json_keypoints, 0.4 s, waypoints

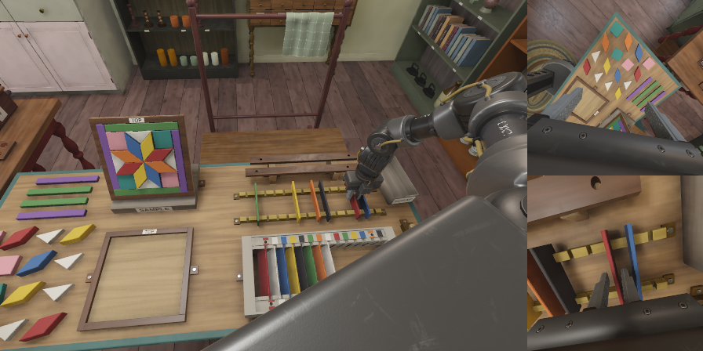R 418 -521 45, 0 0 -100, -38 -92 0, 22. L 640 516 431, -2 -1 -100, 99 11 -2, 110. Camera 141 5 804, 52 -30 -80, -46 -89 3
{"right": {"points": [417.8, -521.1, 165.2, 426.0, -501.6, 45.2, 410.0, -540.2, 45.1]}, "left": {"points": [642.2, 516.8, 551.0, 704.7, 523.0, 429.9, 575.6, 508.4, 432.2]}}

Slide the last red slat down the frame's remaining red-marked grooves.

{"right": {"points": [416.6, -520.8, 165.0, 420.9, -511.9, 45.0, 413.1, -530.3, 45.1]}, "left": {"points": [642.2, 516.9, 549.0, 704.6, 523.3, 427.8, 575.5, 508.2, 430.2]}}
